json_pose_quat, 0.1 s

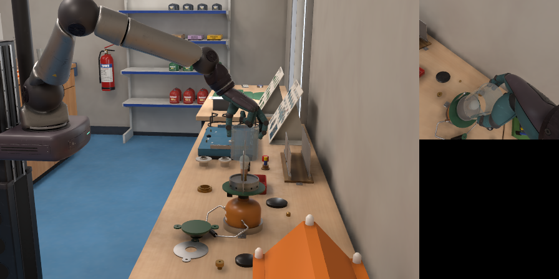R 661 -21 293, -1 0 -100, 100 -1 -1, 72, tips 15 4 124, 24 92 125, 6 92 125, -10 42 56, -22 42 51. Base. Camera 679 -1325 632, -9 96 -27, 100 9 0
{"arm": {"position": [0.661, -0.021, 0.293], "rotation": [0.005, -0.712, -0.702, 0.002], "gripper": 0.072, "thumb": [0.015, 0.004, 0.124], "index": [0.024, 0.092, 0.125], "middle": [0.006, 0.092, 0.125], "ring": [-0.010, 0.042, 0.056], "little": [-0.022, 0.042, 0.051]}, "base": [0.000, 0.000, 0.000]}

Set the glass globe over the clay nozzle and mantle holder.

{"arm": {"position": [0.661, -0.021, 0.267], "rotation": [0.003, -0.711, -0.703, 0.000], "gripper": 0.058, "thumb": [0.017, 0.033, 0.122], "index": [0.022, 0.073, 0.125], "middle": [0.006, 0.080, 0.124], "ring": [-0.010, 0.041, 0.057]}}
